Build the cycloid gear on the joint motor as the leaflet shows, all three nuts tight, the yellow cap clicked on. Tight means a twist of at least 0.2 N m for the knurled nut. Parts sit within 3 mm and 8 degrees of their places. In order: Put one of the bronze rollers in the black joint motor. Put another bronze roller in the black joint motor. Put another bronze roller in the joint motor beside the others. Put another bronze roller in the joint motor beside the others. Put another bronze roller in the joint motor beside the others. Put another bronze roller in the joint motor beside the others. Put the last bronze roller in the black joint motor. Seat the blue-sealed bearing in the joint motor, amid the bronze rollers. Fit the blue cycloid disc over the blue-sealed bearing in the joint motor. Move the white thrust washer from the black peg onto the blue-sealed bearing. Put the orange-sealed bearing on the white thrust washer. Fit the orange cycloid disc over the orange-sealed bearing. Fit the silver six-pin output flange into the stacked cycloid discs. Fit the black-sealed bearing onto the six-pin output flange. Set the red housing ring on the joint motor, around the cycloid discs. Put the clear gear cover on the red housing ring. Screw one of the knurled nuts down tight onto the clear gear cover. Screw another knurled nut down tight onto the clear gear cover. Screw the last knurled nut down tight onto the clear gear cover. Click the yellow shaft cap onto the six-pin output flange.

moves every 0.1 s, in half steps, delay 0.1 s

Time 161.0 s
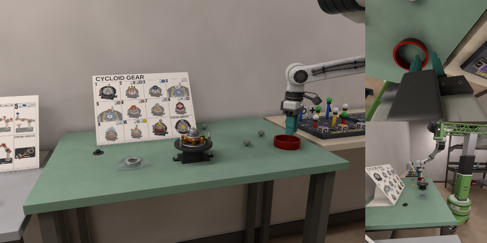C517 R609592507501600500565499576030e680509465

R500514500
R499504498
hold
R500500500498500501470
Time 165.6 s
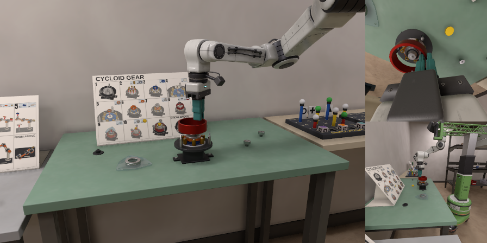C517 R515568480500600500551500586008e595514510

R502508499
R502510499
R500510500
R500508500498498501500
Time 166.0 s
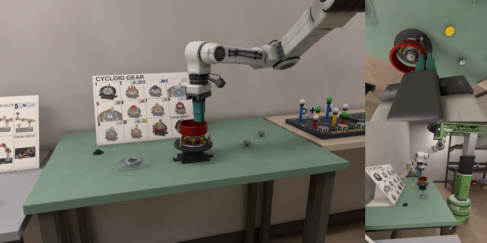C517 R515570480500600500551500586008e596515510

R499508498
R500508500500500500500
R500510500
R500510500
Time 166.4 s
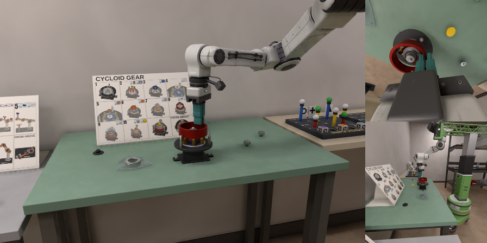C517 R515572480500600500550500586008e596516509

R502510499
R502508499
R499508498
R499508498
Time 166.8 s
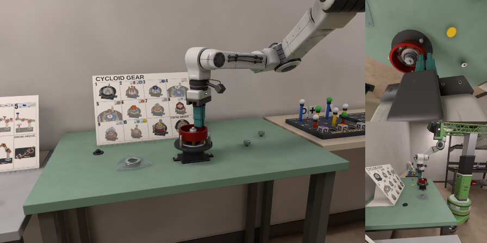C517 R516575480500600500550500586008e596517509

R500510500
R500510500
R500508500
R500508500
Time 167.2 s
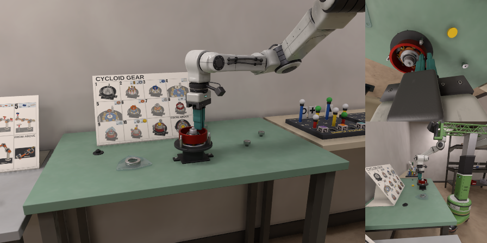C517 R515577480500600500551500586008e596518508

R500510500
R502508499500500500510
R502502499500500500505
hold
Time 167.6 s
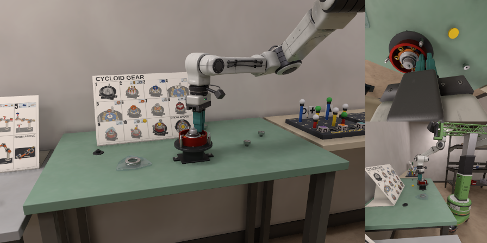C517 R515579480500600500550500586008e597519507

hold
hold
R500500500
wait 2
R500478500
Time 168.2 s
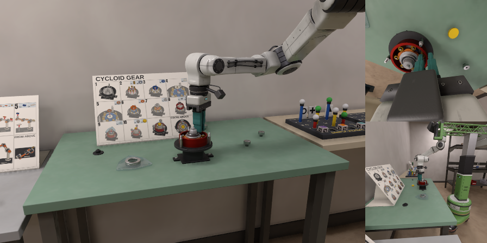C517 R515579480500600500551500586013e597519507

R500456500e496476514
R499440498
R494438497500500500540
R464466486500500500540
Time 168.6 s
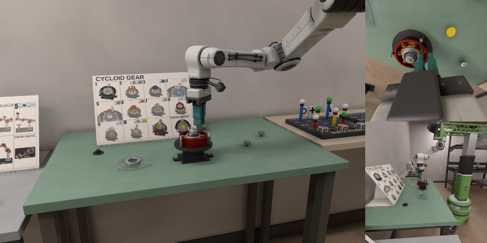C517 R515572480500600500551500586013e596515510

R431502475500500500540
R414528466499500498540e410506479
R412538467500500500540e411508472
R412544467500500500540e415510468
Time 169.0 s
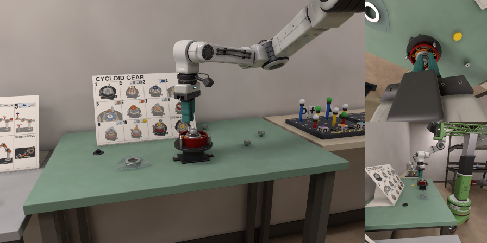C517 R503570475500600500551500586019e583515508

R412546467500500500540e417512462
R412544467501500502533e418510457
R412544467e420508451
R412546467e419506447
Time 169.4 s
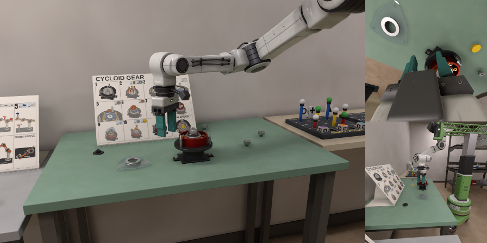C517 R485579468501600500551500586055e564517500

R413544469e422502443
R419540470e428500442
R428536474e438498443
R446528482
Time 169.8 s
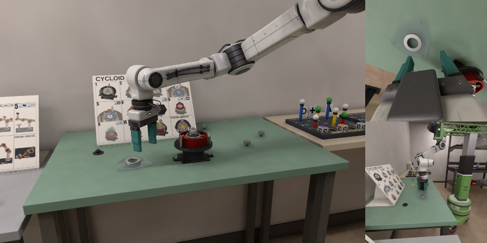C517 R467588461501600500551500586070e548517488

R464518488
R481508495
hold
hold
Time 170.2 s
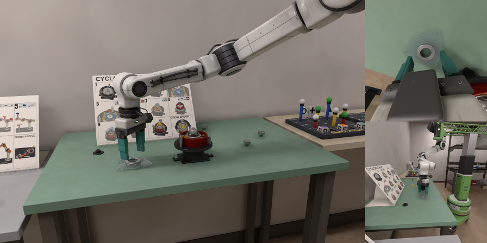C517 R459593458501600500551500586070e540517480

hold
R498516501
R499532503
R500534500
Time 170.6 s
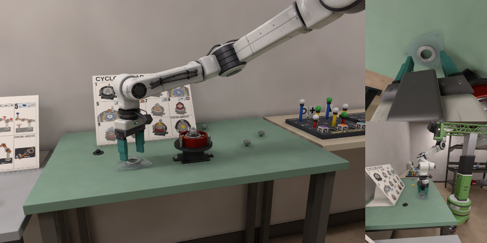C517 R458595459500600500551500586070e540517480

R500526500
R500514500
hold
R501500502
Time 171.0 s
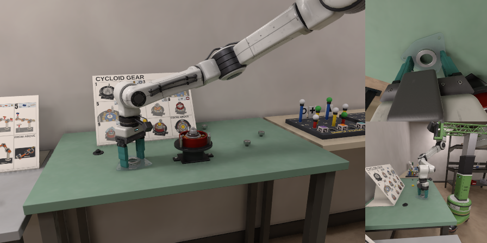C517 R458600459500600500551500586070e540520477

R500500500500500500460
R500500500500500500460
R500498500500500500460
R500498500500500500460
R500500500500500500460
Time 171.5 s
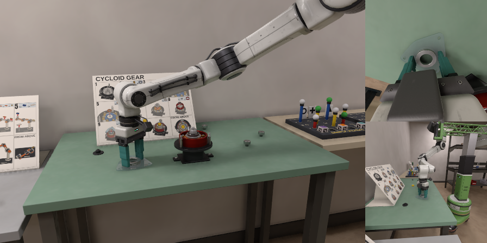C517 R459600459500600500551500586055e540520477

R500500500500500500460
R500500500500500500490
R500500500500500500490
R500500500500500500490
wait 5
R500476500
R503448501e504478523
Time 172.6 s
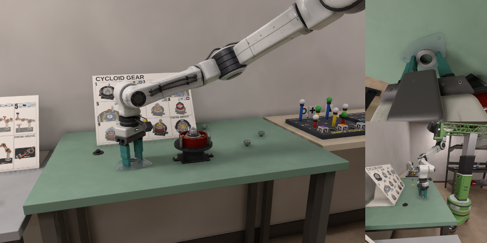C517 R459599459500600500551500586051e540520477

R505418504e507466537
R511402507500502500500e510462542
R519396512500506500500e519462546
R533400518499506498500e528466549
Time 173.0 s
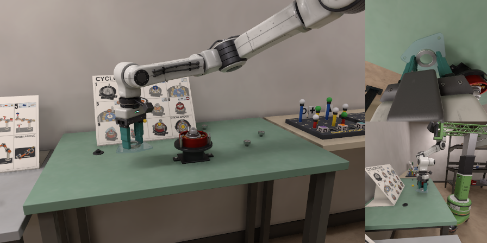C517 R460582460499600500551500586051e541514484

R559420519499506498500e547480554
R583440522499506498500e567496558
R601464521499506498500e582510555
R607482518499506498500e589518548
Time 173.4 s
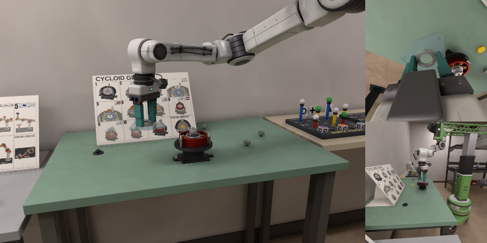C517 R473566464499600500555500583051e551510495

R610492516e594520541
R608498517499504498500e596520535
R605502514499504498500e594518528
R595506513499504498500e587518520
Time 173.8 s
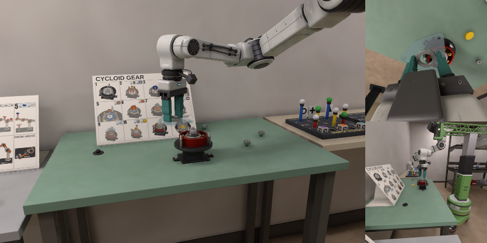C517 R496565468499600500558500581051e571513505

R572514510e568516510
R547526506
R524534502
R512532500
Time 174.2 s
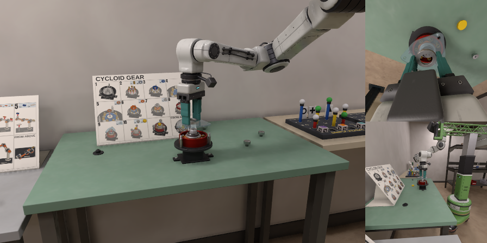C517 R509569470500600500559500581051e586517507

R504520500
hold
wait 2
R500502500
R500504500
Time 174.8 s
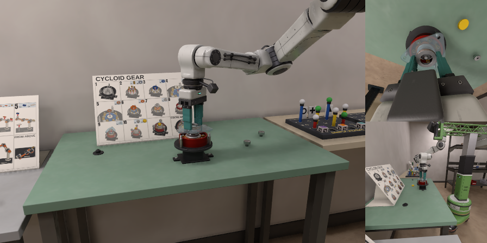C517 R510572470500600500559500581051e588519506

R500508500
R500508500
R500508500
R500508500
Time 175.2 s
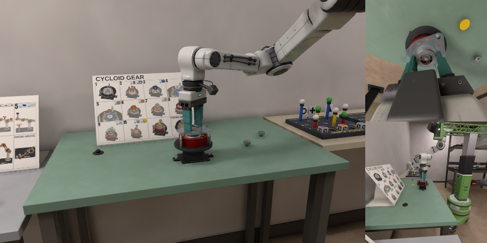C517 R510574470500600500559500581051e588520506

R500510500
R500508500
R500508500
R500510500
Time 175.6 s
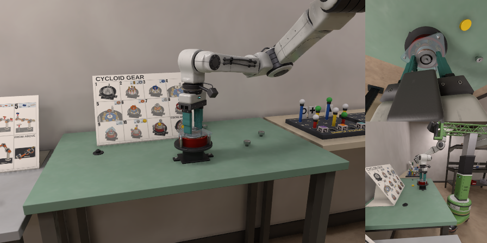C517 R510576470500600500559500581051e588521505

R500500500500500500510
R500498500502500499506
R500498500
hold
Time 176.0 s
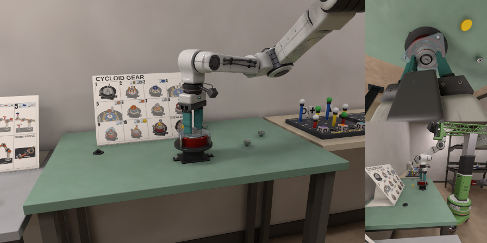C517 R510576470500600499559501581051e588521505

hold
hold
R500496500
R500478500
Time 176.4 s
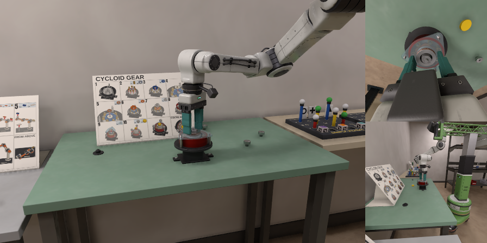C517 R510576470500600500559500581057e588521505

R503458501500500500487
R519452510500494500500
R540462521498484501500
R563492534498476501500e571478520
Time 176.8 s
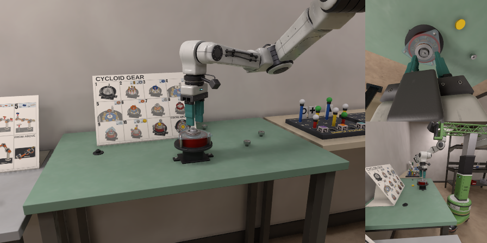C517 R511569471500600500557500582044e589519507

R580526540500470500500
R587542545500466500500
R588544547500464500500
R588544547500466500500e599478497
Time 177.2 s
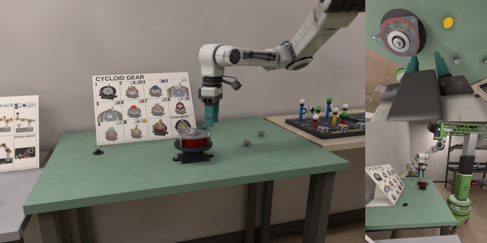C517 R529573480499600499536501593044e607516510

R590546546500466500500e596472494
R590544546502466499500
R587544545502466499500
R581540542500468500500
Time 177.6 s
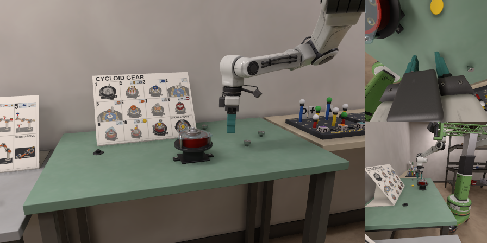C517 R548583490500600500512500599044e628510508

R573536539500472500500
R556528530500478500500
R538518518500486500500
R519508510
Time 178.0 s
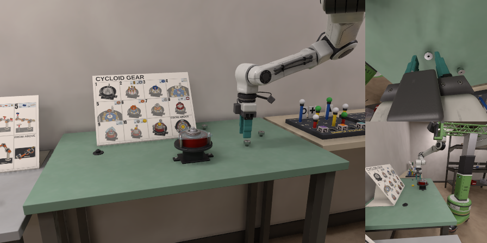C517 R561590497499600500493500600044e642505505

R506502503499498498500
hold
R499500498500500500500
hold
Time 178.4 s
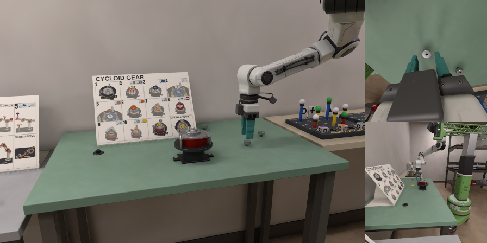C517 R563591498500600499491501600044e644504505

hold
R503516501
R503532501
R502536499
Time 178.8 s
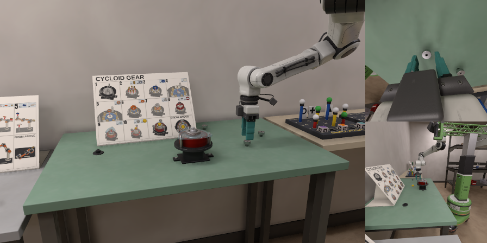C517 R563593498500600499491501600044e644505504

R500528500
R500516500
hold
hold
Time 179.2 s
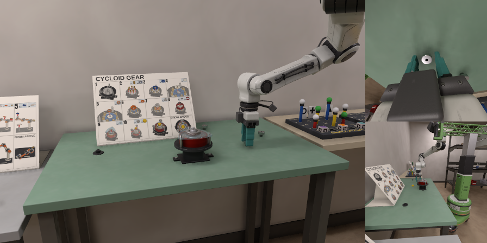C517 R563598498500600499491501600044e643508503

R500498500500500500460
R500500500500500500460
R500500500500500500460
hold
R500498500500500500463
hold
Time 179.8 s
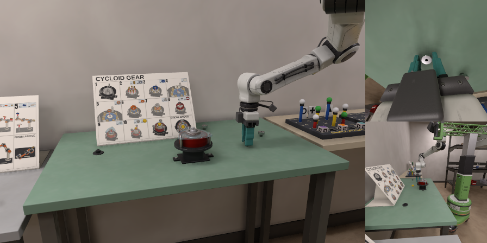C517 R563598498500600499491501600028e643509503

hold
hold
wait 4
R499474498e500480509
R495446496500496500500
